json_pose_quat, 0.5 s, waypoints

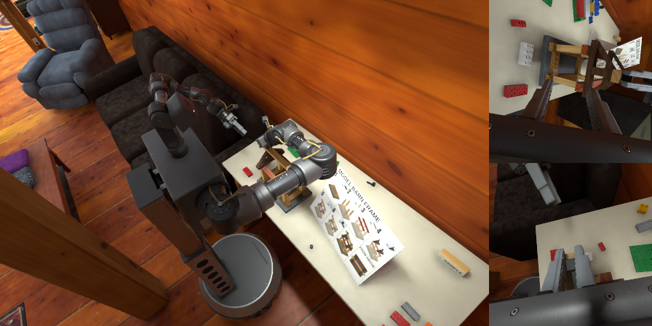R 437 164 1049, -4 71 -71, 100 6 0, 13. L 405 313 1000, 28 -77 -57, -3 -60 80, 49. Base. Camera 36 -739 2105, 19 61 -77, 85 -50 -19
{"right": {"position": [0.437, 0.164, 1.049], "rotation": [0.277, -0.634, -0.672, -0.264], "gripper": 0.013}, "left": {"position": [0.405, 0.313, 1.000], "rotation": [0.442, 0.885, 0.048, 0.135], "gripper": 0.049}, "base": [0.000, 0.000, 0.000]}

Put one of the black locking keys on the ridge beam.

{"right": {"rotation": [0.278, -0.632, -0.674, -0.263], "gripper": 0.038}}
